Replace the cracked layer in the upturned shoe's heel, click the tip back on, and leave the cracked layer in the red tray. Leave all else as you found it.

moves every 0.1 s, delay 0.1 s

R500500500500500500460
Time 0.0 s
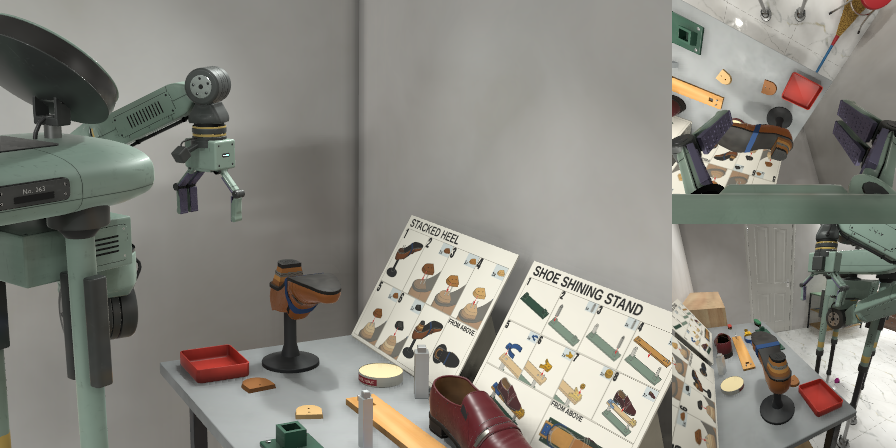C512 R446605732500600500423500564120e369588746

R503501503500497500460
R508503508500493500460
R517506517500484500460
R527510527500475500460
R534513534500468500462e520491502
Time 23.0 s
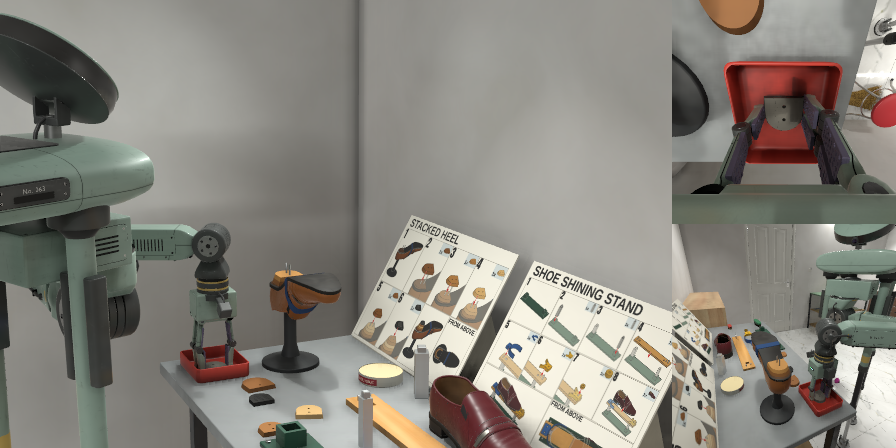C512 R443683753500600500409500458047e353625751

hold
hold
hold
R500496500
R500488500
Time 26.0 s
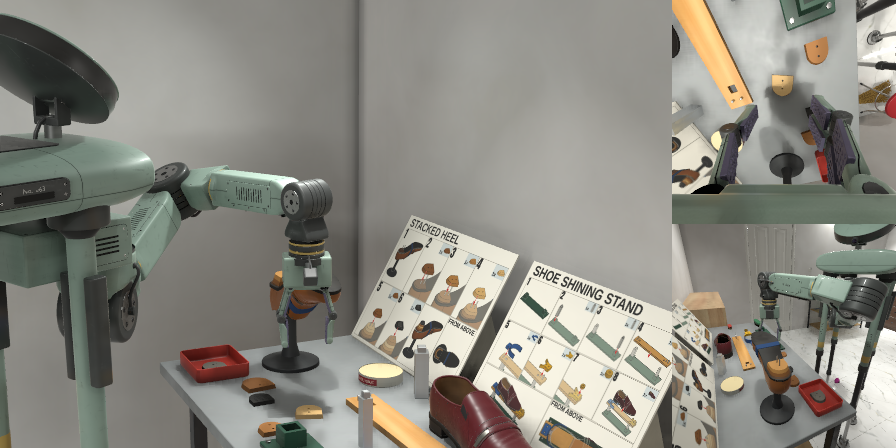C512 R492657697500600501400500490066e426601758

R501533500500502499500
R500518500500502500500
hold
hold
hold
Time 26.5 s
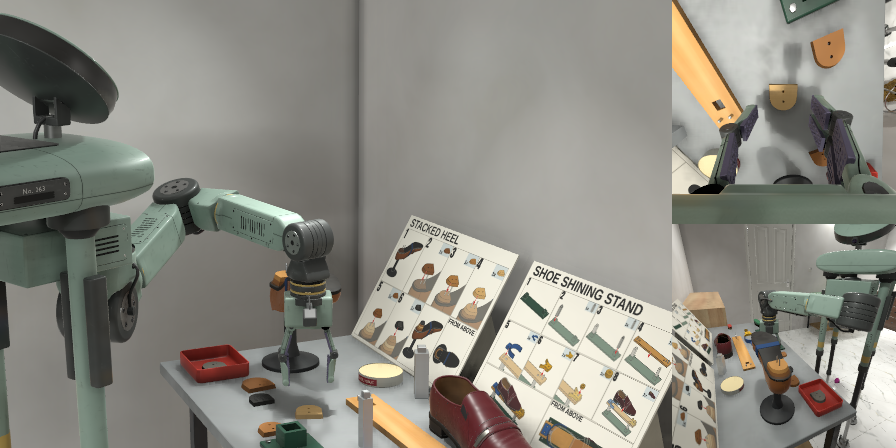C512 R492669697500600500400499493066e427606760

R500500500
R500502500
R500509500
R500518500
R500528500
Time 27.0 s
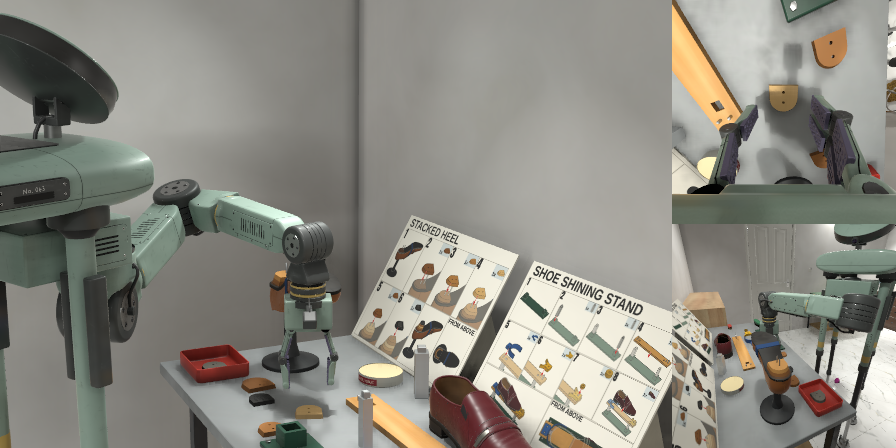C512 R492673697500600500400500494066e428607760

R501534500
R500528499
R500518499
R500507500
hold
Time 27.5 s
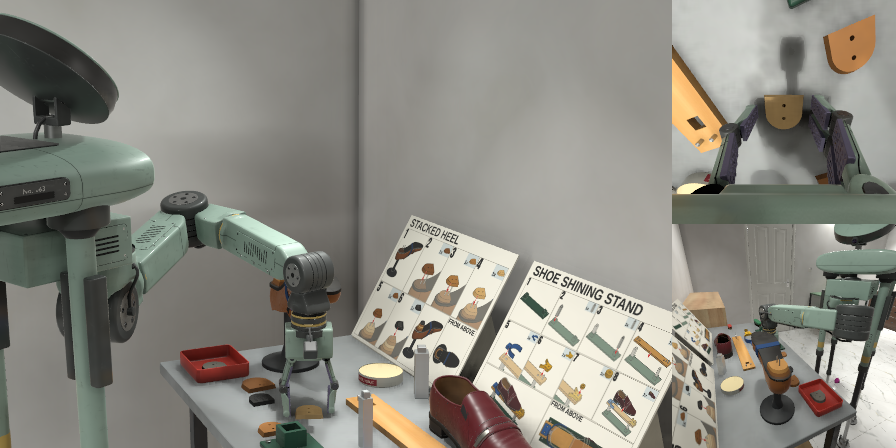C512 R492684696500600500400500494066e430612761

hold
R500500500500500500460
R500500500500500500460
R500500500500500500460
R500500500500500500460
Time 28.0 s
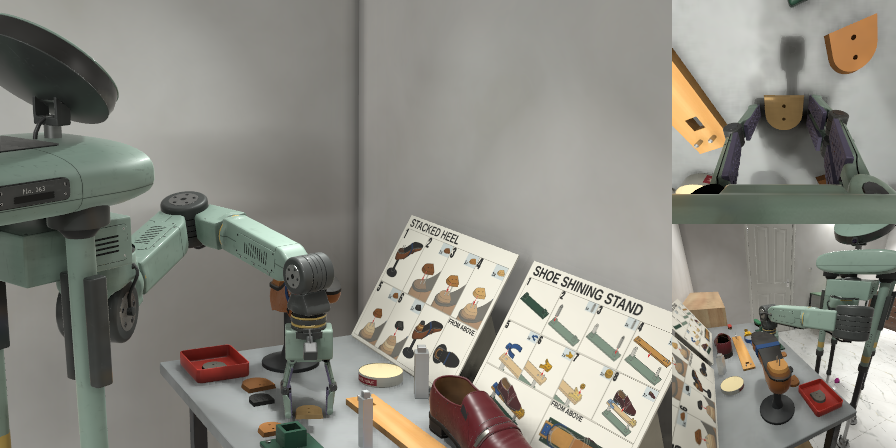C512 R492684697500600500400500494053e430612761

R500500500500500500460
R500500500500500500490
R500500500500500500490
R500500500500500500490
hold
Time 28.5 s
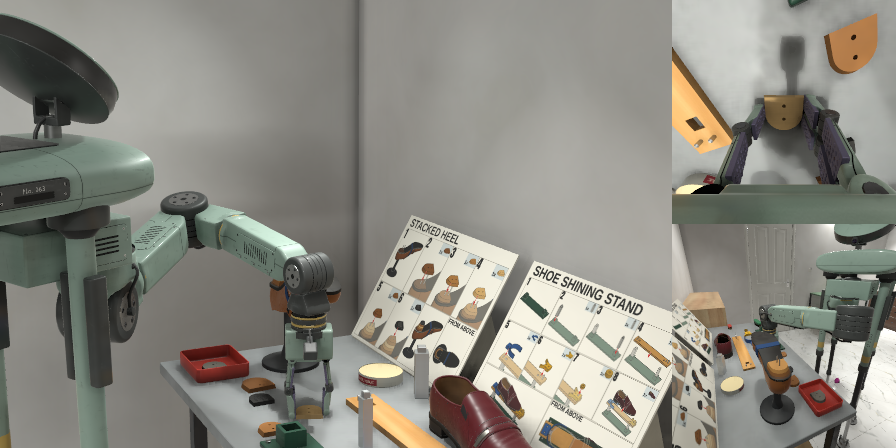C512 R492684697500600500400500494047e430612761

hold
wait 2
R500492500500499500500
R500482500
R500467501500497500500
R500455501500496500500
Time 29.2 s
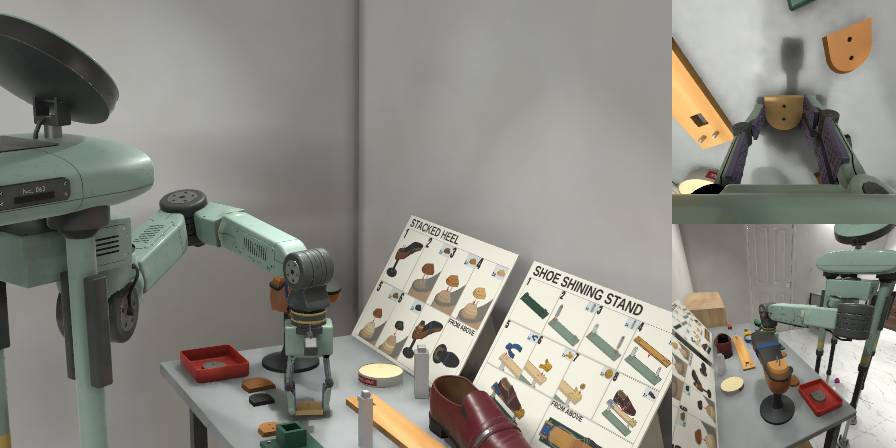C512 R492679697500600500400500492047e429609760

R500447502500495500500
R500445502500495500500
R499444504500495500500e495486496
R499444506500495500500e499495498
R499444509500495501500e498491497
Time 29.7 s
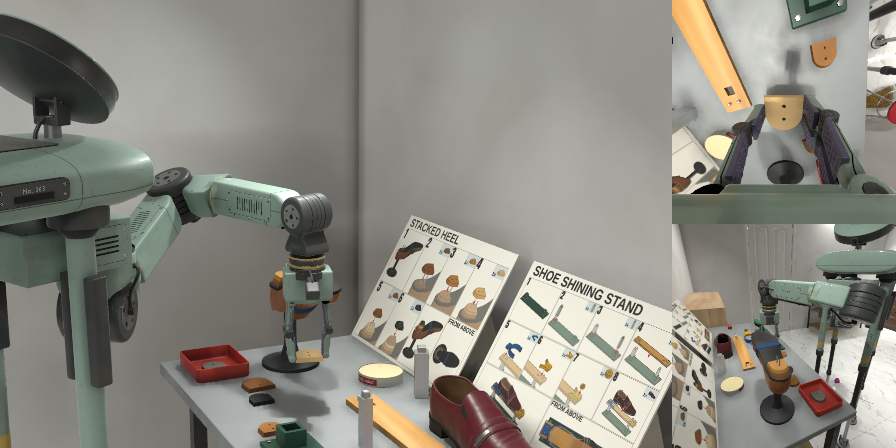C512 R492652698501600500401501484047e425600758

R499446513500495501500
R497453520501495501500
R496461529500496500500
R494479539500496500500e475495502
R493493547500495500500e470501505
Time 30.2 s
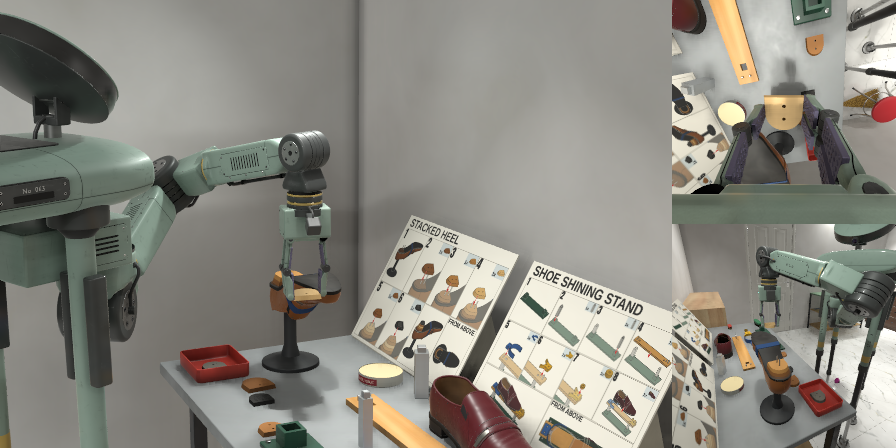C512 R490628708501600499403500476047e417594757

R492501553501495500500e470507507
R491502556501495500500
R491502556501495501500
R491502557500495501500
R491502557500495500500e478504502
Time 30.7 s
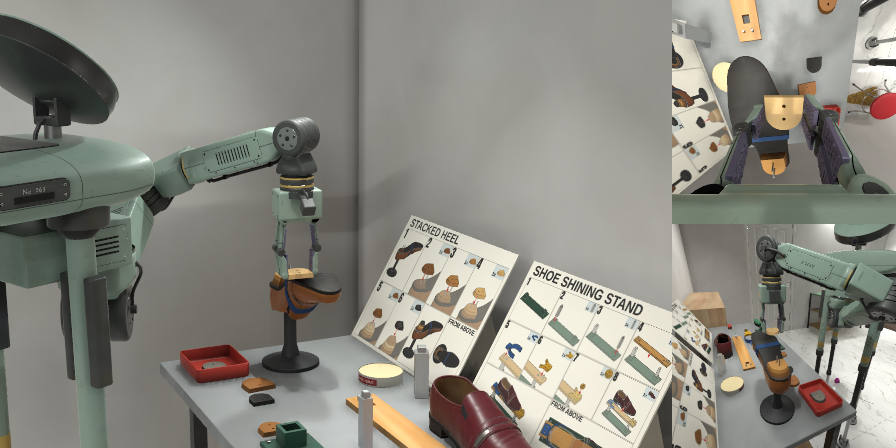C512 R486628735500600499405500467047e404600761

R491502557501495500500e479501500
R492501555502495500500
R493501552501495500500e488498499
R494502541501496500500e489491496
R496501527e492490495
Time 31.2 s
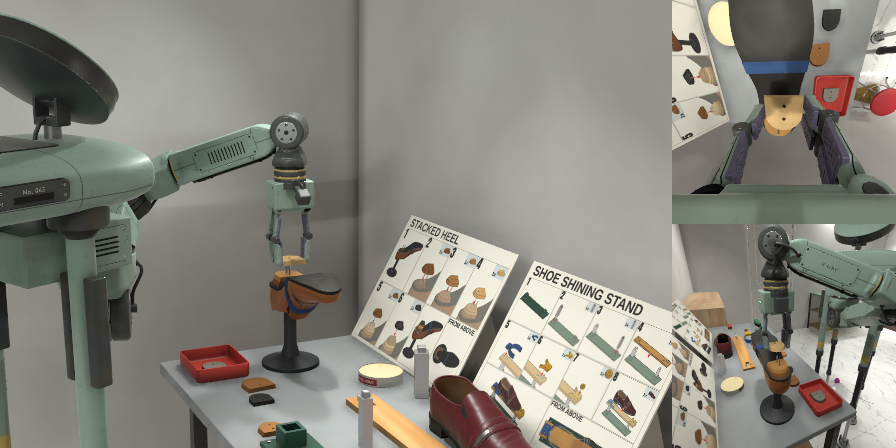C512 R481629763500600499409499459047e396599760

R499500512501499500500
hold
R500500500
hold
hold
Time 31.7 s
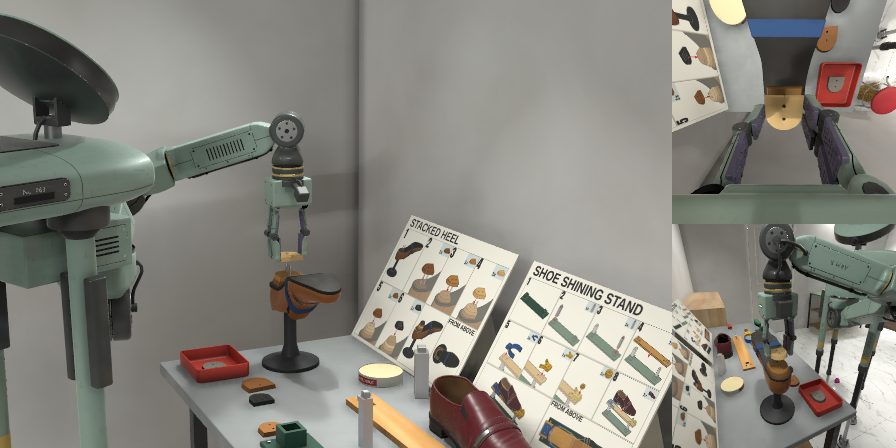C512 R480629768500600500409500458047e395598759

R500504500
R500507500
R500508500
R500508500
R500511500
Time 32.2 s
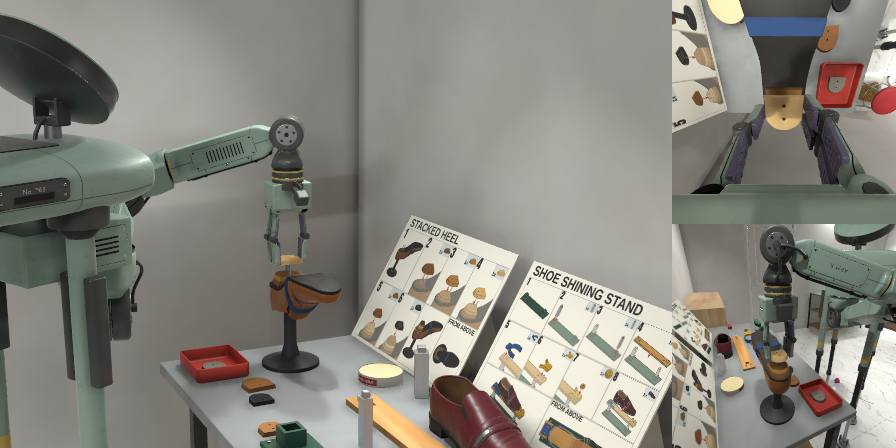C512 R480632768500600500409500458047e395599760

R500513500
R500513500
R500508500
R500504500
hold
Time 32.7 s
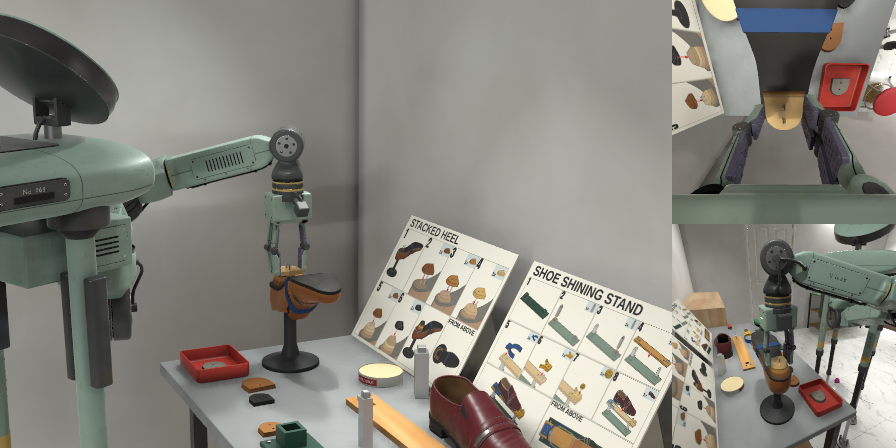C512 R480637768500600500409500458047e394601761

hold
R500500500500500500519
hold
hold
hold
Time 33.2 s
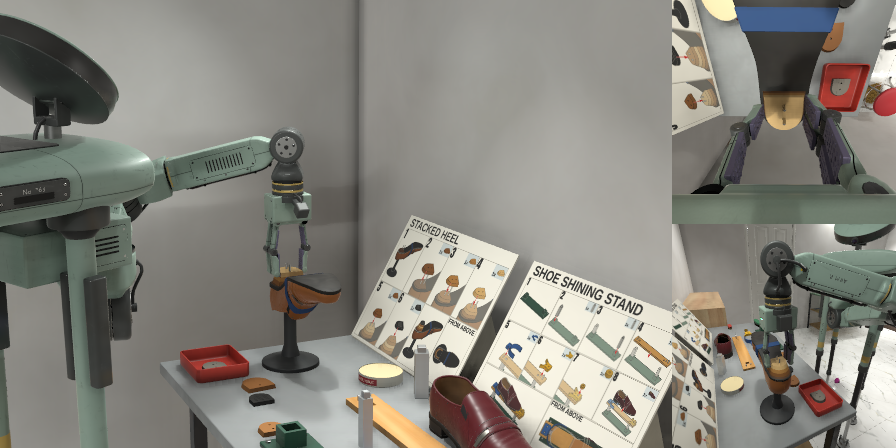C512 R480637768500600500409500458058e394601761

hold
hold
R500499500
R500492500
R500484499
R500478497
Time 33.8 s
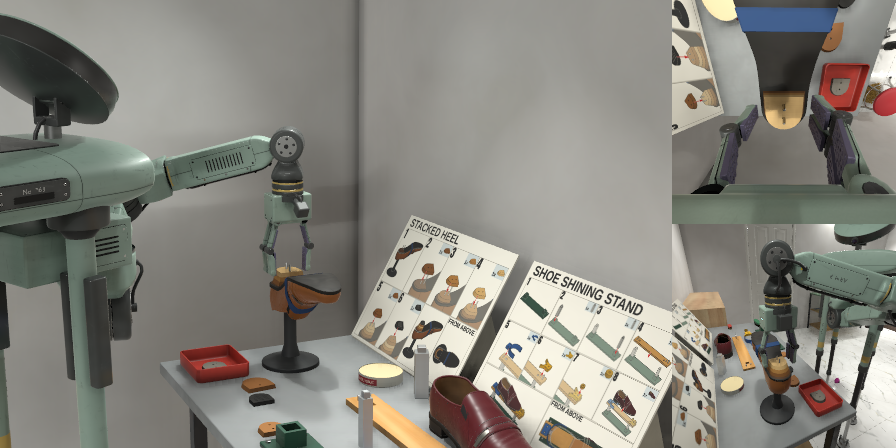C512 R480635768500600500409500458066e394600760

R500478492500500500496
R499483476
R498489459
R497495449
R497499445
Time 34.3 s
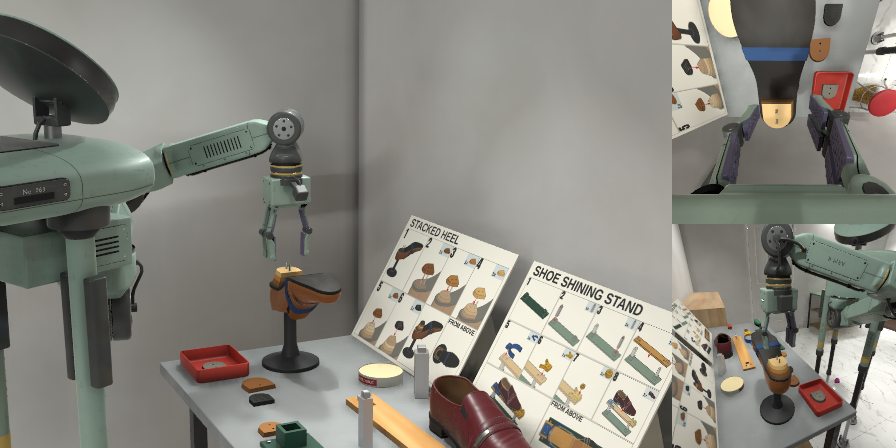C512 R480626756500600500409500458062e394595758

R497502443
R497503442
R497503443
R497504442e513494498
R497505443e520499501
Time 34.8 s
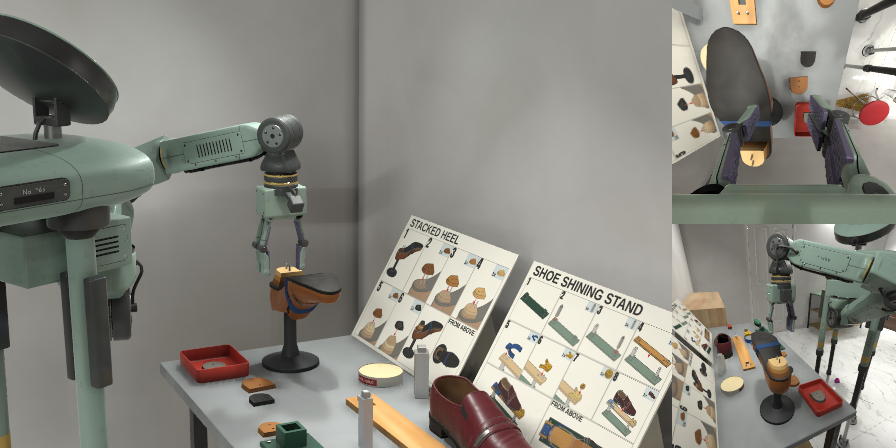C512 R479627727500600501409500458062e397590756

R497506442499500500500e528505504
R497509445e532506503
R497513445e536508502
R498521448e538508500
R498529453e540514501
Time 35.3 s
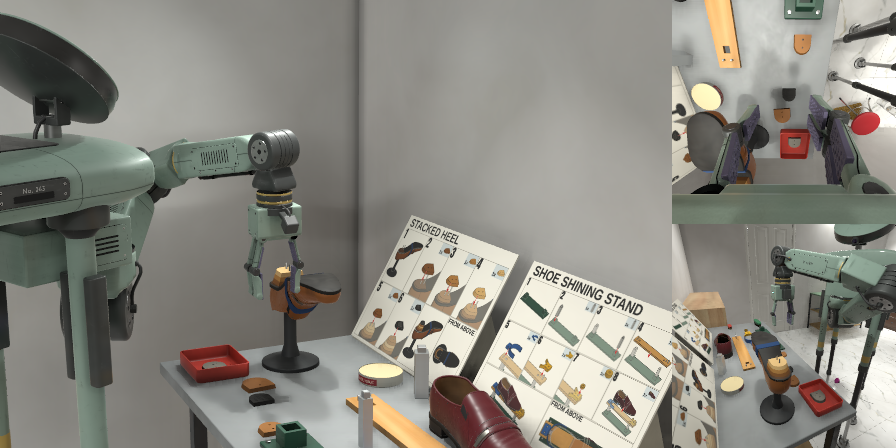C512 R477632698500600501409500458062e414592756

R498539459e540519502
R499546465e534517500
R499551474e525513499
R499552482e524523502
R499553488e524535505
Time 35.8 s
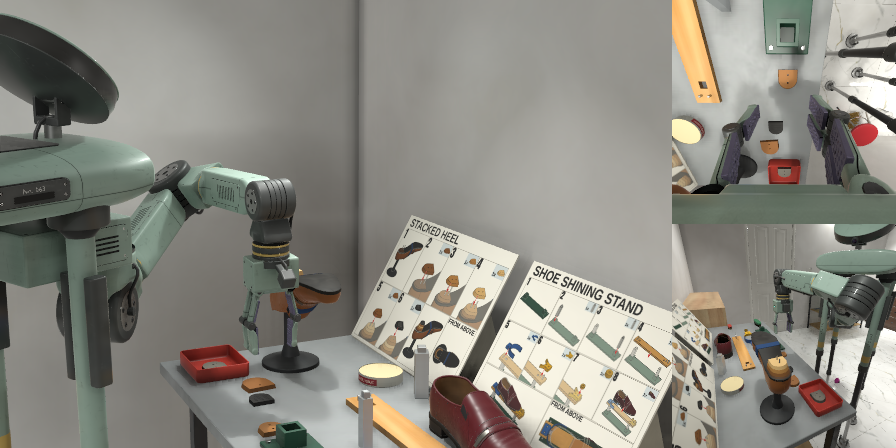C512 R477654680500600501409500458062e431600756

R500552492499500499500e518533505
R500540496e509520503
R500526498e505511501
R500512499
R500504500
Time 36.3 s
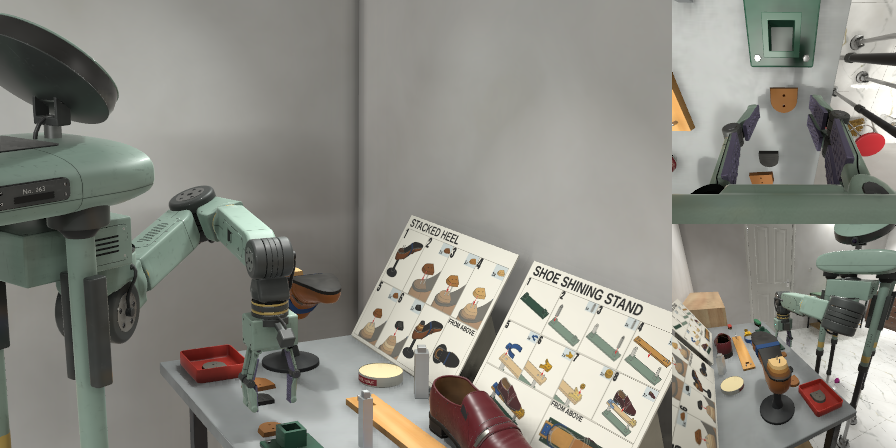C512 R477674677500600500409500458062e436610758

hold
hold
R500506500
R500512500
R500520501
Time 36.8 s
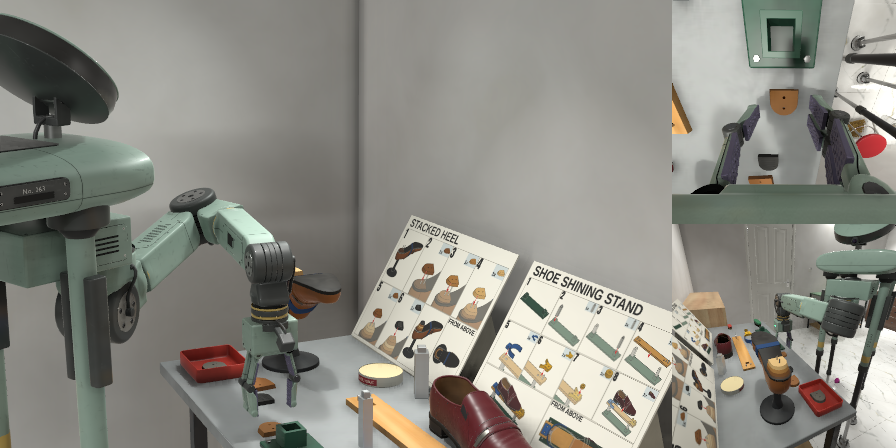C512 R477676677500600500409500458062e437611758

R500522501
R499519500
R500511500
R500504500
hold
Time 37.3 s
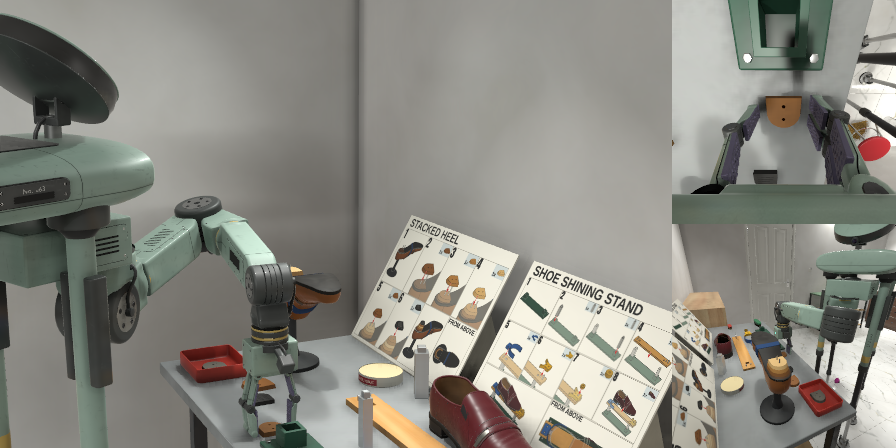C512 R477684677500600500409500458062e438614759

hold
R500500500500499500460
R500500500500499500460
R500500500500500500460
R500500500500500500460
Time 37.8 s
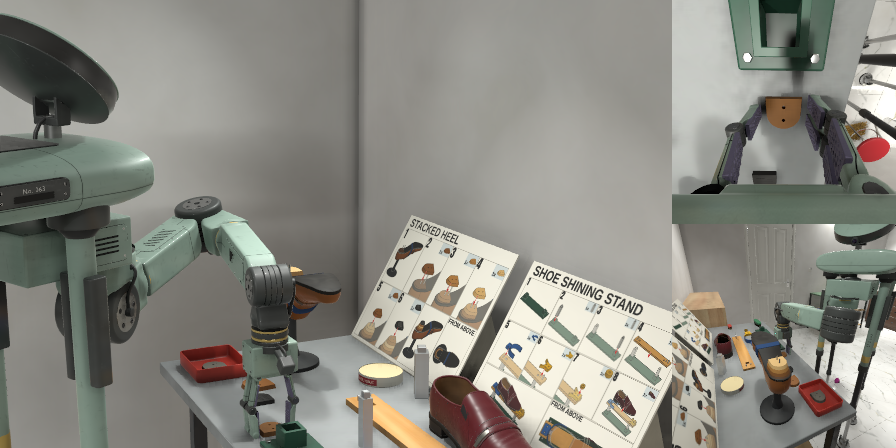C512 R477685677500600500410500457051e438614759

R500500500500500500460
R500500500500500500490
R500500500500500500490
R500500500500500500490
hold
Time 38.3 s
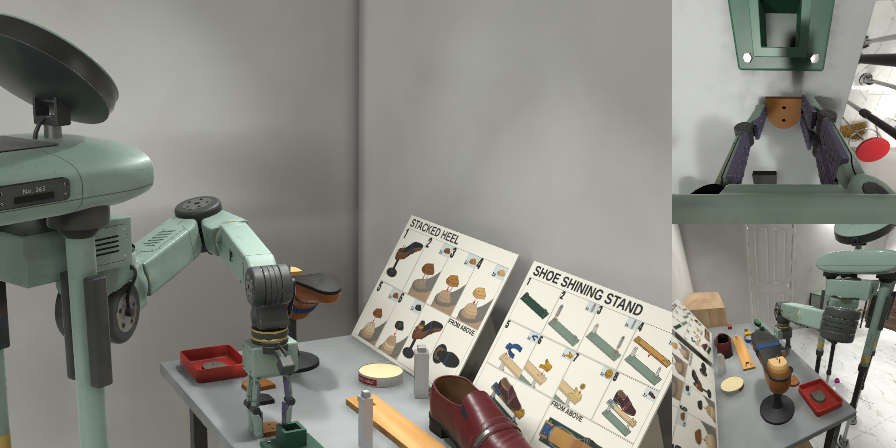C512 R477685677500600500410500457044e438614759

hold
hold
hold
R500492500
R501481501
R501466502
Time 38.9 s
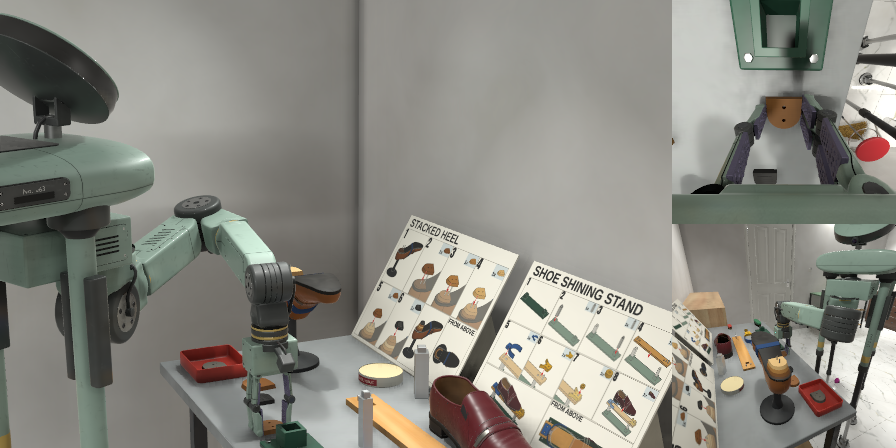C512 R477681677501600500410500457044e437612759

R500453504
R500445507
R500444511
R501446516
R501446522e482490502
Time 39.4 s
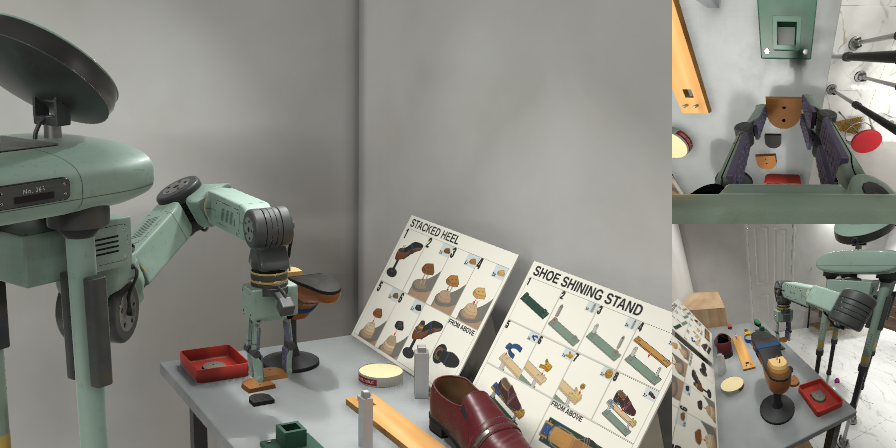C512 R477654682501600500410501457044e428603758

R502451530
R502456537
R502464545
R503471551e465492503
R503480555e462491502
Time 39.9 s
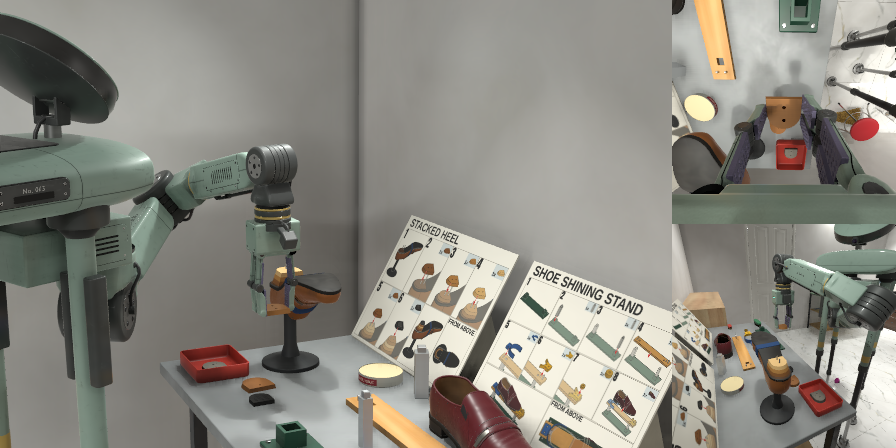C512 R478633702500600499410500457044e415602761

R503486556e462489499
R503491559e468497500
R504493560e472495498
R504493559e477494497
R503493558e484498499
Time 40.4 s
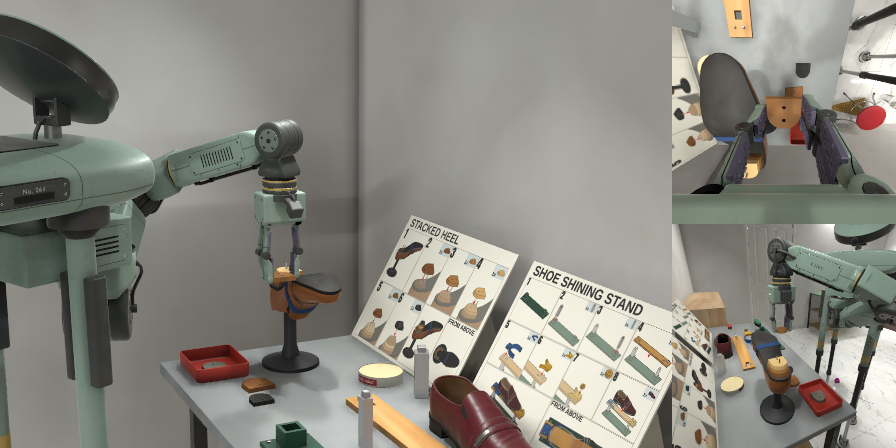C512 R479628731500600499410500457044e399599760

R503494560e489502500
R503497559e490494497
R503499559e494494497
R503501554e499500500
R503507541
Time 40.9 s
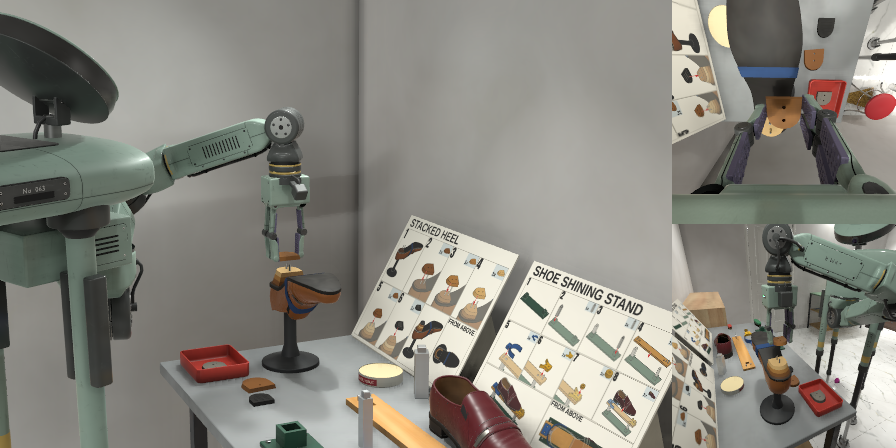C512 R480626760500600499410500457044e396598760

R502510525
R501508511
hold
hold
hold
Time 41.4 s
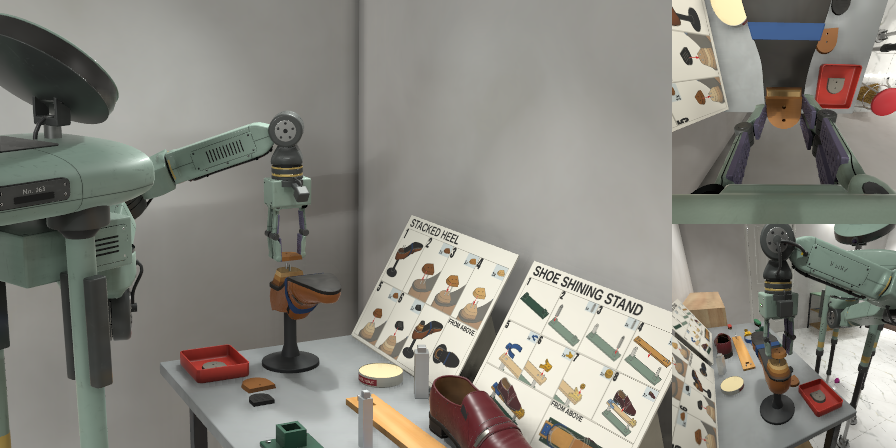C512 R480629767500600500410500457044e396600761

R500504500
R500508500
R500510500
R500509500
R500509500
R500510500
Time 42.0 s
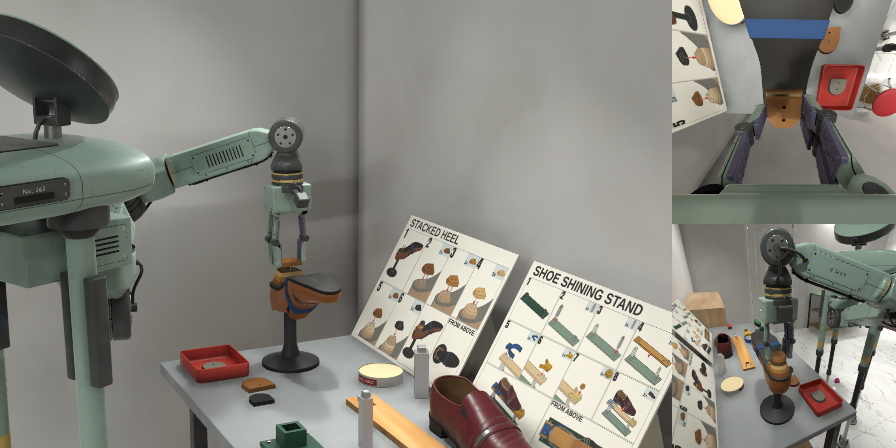C512 R480632767500600500410500457044e395602761

R501507500
hold
hold
R500500500500501500518
hold
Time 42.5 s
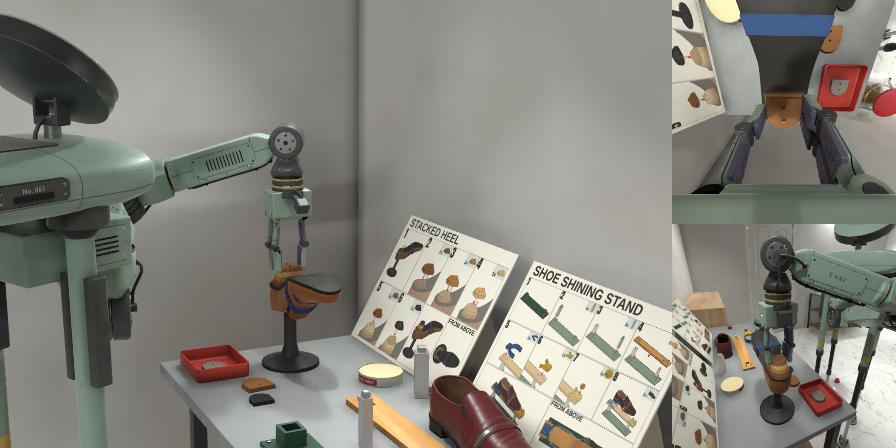C512 R480635767500600500410500457044e395603762

hold
hold
hold
hold
R500499500
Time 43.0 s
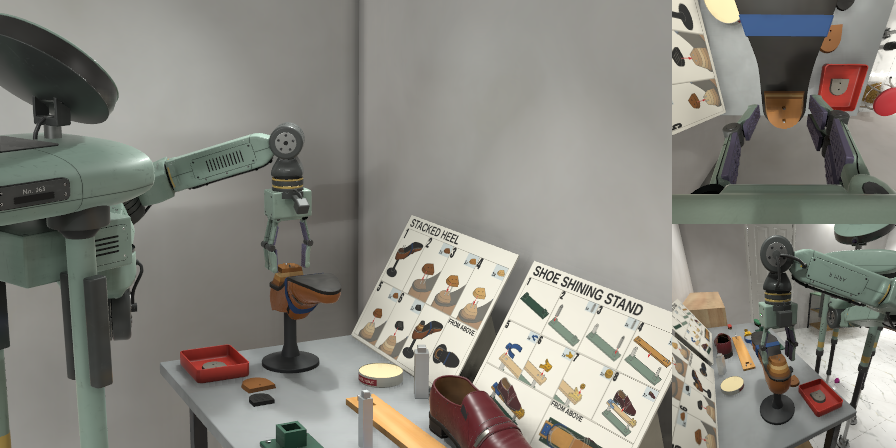C512 R480635767500600500409500458062e395603762

R500492500
R500484498
R498479491
R496480480500500500496
R493484464
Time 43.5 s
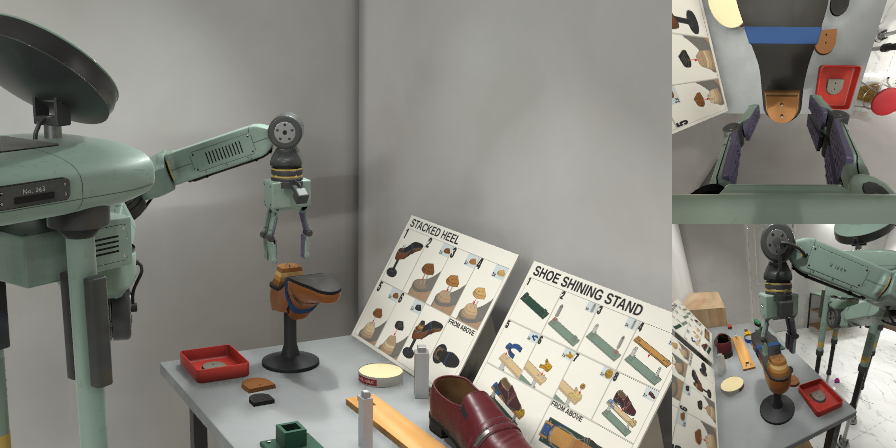C512 R480628763500600500409500458061e395599760

R490489451
R488493443
R488497443
R488504443
R488512445
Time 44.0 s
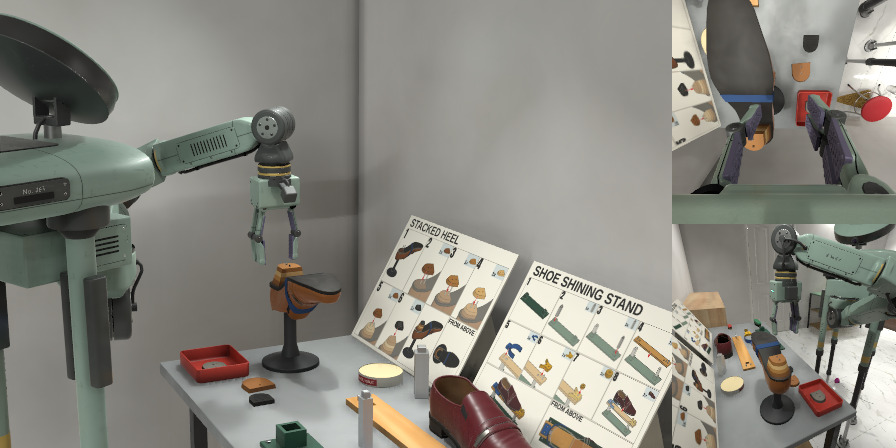C512 R474625736501600501409501458058e392594757

R489525451
R491537457e498502501
R493547466
R495552474
R496556482
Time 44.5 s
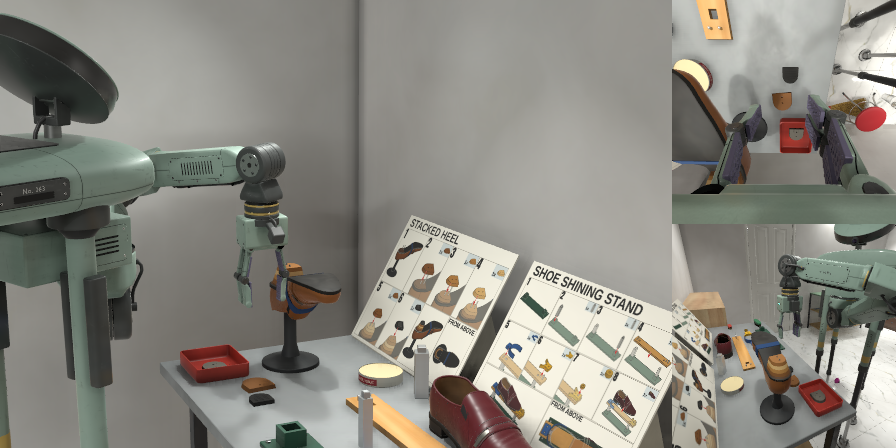C512 R470644716500600501409500458058e392595758

R497557488
R498557492
R499554495
R500541497
R499528499
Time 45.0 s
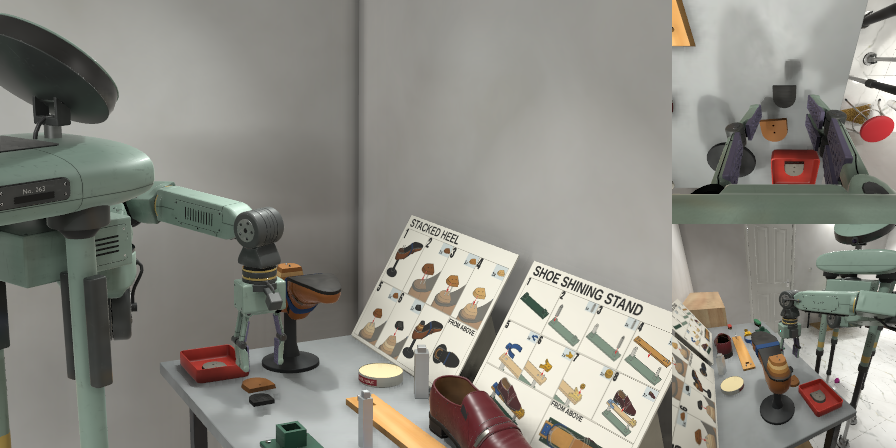C512 R470671712500600500409500458058e395605762

R500513500
hold
hold
hold
R500506500
R500512500
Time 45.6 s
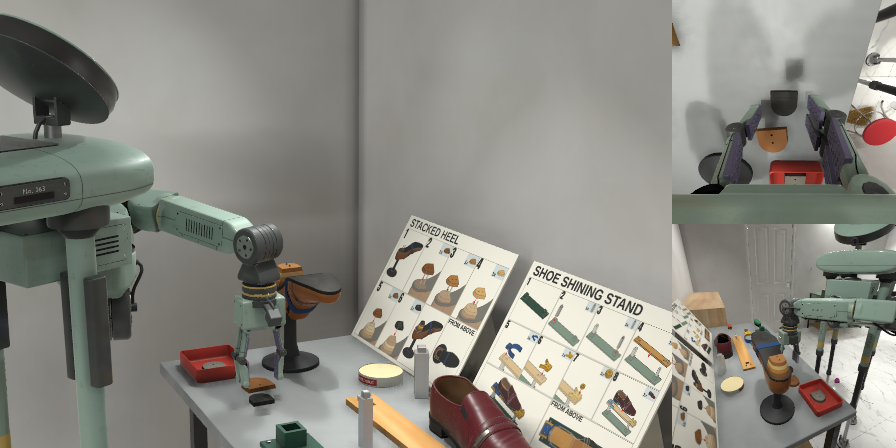C512 R470675712500600500409500458058e395606763

R500519500
R500522500
R500518500
R500512500
hold
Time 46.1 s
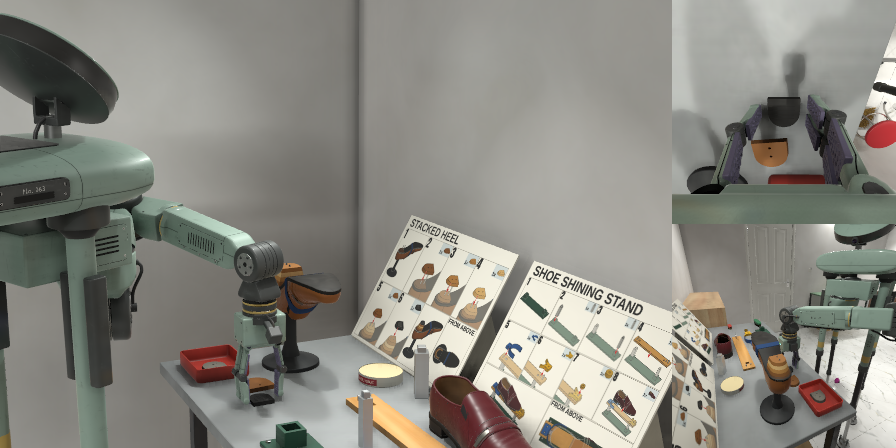C512 R470684712500600500409500458058e397610764

hold
R500500500500499500500
R500500500500499500460
R500500500500500500460
R500500500500500500460
